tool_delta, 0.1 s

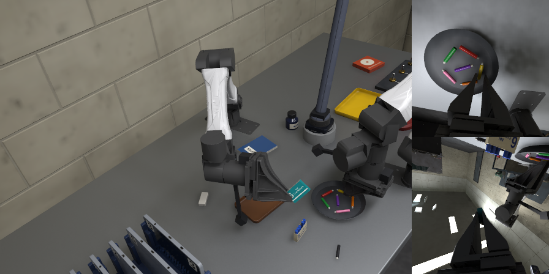R 98 652 573, 94 -3 -34, 33 39 86, 9. L 275 771 683, -1 100 -1, 66 1 75, 17. Camera 792, -8 62 78, 99 14 0

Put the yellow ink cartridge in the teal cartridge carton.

R500500500500500500498 L500500504
